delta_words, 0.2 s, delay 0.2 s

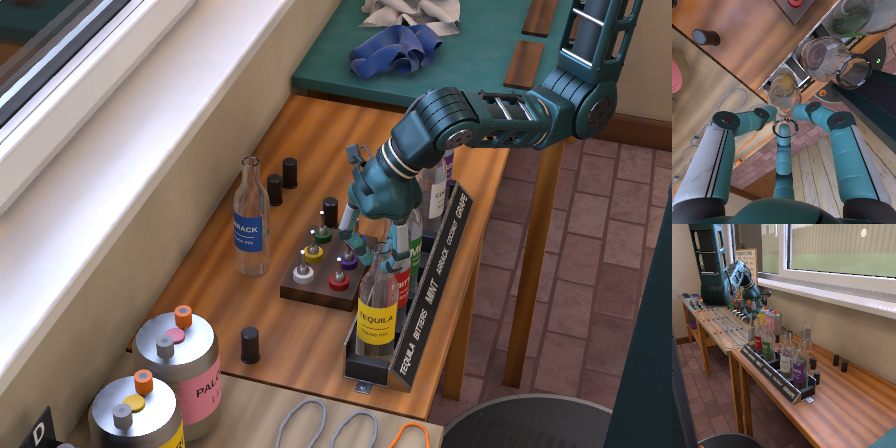R 90 969 1202, 0 100 0, 100 0 -4, 20, tips 0 -18 152, 18 10 152, -15 8 152. Base. Camera 1174, 2 60 80, 100 -3 0

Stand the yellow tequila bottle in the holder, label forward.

R right 0 ccw 16 close 15t501527484i467476473m531482477 B500500500
